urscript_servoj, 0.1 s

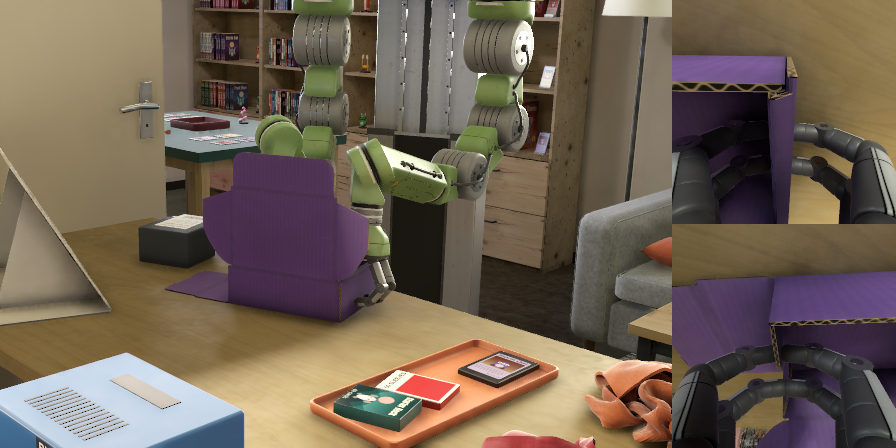R joints -10 -11 35 98 131 124 59, 518 -144 805, 38 -3 -93, 8 100 0, 0, tips 18 -10 130, 18 4 130, -18 6 129, -18 -4 129. L joints -16 -7 56 59 136 121 60, 537 73 770, 17 -1 -99, 8 100 0, 14, tips 18 10 126, 18 -20 129, -18 -19 128, -18 11 127. Torso joints 627. Base. Camera 1928 592 1283, -90 -36 -24, -38 92 2
servoj([-0.1754, -0.1903, 0.6040, 1.7089, 2.2905, 2.1667, 1.0362]) # right
rq_move(255) # right
set_thumb([0.018, -0.010, 0.130]) # right
set_index([0.018, 0.004, 0.130]) # right
set_middle([-0.018, 0.006, 0.129]) # right
set_ring([-0.018, -0.004, 0.129]) # right
servoj([-0.2871, -0.1207, 0.9705, 1.0218, 2.3804, 2.1093, 1.0509]) # left
rq_move(226) # left
set_thumb([0.018, 0.010, 0.126]) # left
set_index([0.018, -0.020, 0.129]) # left
set_middle([-0.018, -0.019, 0.128]) # left
set_ring([-0.018, 0.011, 0.127]) # left
set_torso([0.627])
set_base([0.000, 0.000, 0.0000])

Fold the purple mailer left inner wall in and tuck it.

servoj([-0.1791, -0.1855, 0.5958, 1.7008, 2.2918, 2.1609, 1.0490]) # right
set_thumb([0.019, 0.006, 0.118]) # right
set_index([0.018, -0.021, 0.109]) # right
set_middle([-0.018, -0.018, 0.112]) # right
set_ring([-0.018, 0.019, 0.111]) # right
servoj([-0.2914, -0.1144, 0.9778, 1.0171, 2.3695, 2.1251, 1.0539]) # left
rq_move(220) # left
set_thumb([0.018, 0.012, 0.125]) # left
set_index([0.018, -0.022, 0.128]) # left
set_middle([-0.018, -0.021, 0.127]) # left
set_ring([-0.018, 0.012, 0.126]) # left
set_base([0.000, 0.000, 0.0003])
